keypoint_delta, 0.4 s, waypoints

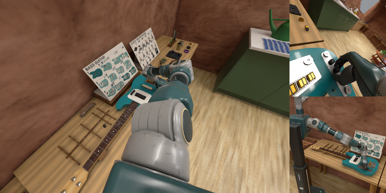R 132 697 616, 3 100 1, 100 -3 -2, 19, tips 15 31 124, 25 64 125, 7 64 125, -10 42 56, -22 42 51. Base. Head -74 53. Camera 770, 0 80 60, 100 0 0

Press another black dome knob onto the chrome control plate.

R501496500496501499505500499t500497500i500502500m500502500r500499508l500499503 B500500499
